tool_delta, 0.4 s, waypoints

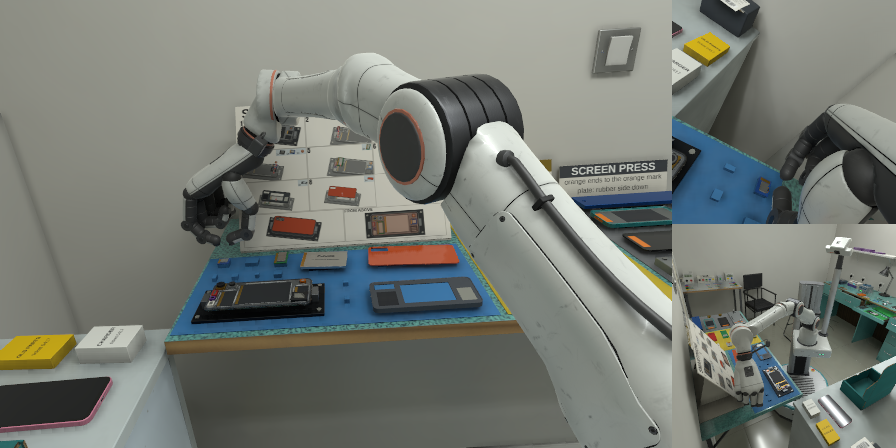R -230 341 737, 1 100 -1, -99 1 11, 0, tips 24 50 155, 26 83 157, 9 61 105, -14 57 94, -31 55 84. Camera 378, -2 39 92, 100 6 0

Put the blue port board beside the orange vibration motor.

R510502529500500499501t500500500m500500500r500500500l500500500
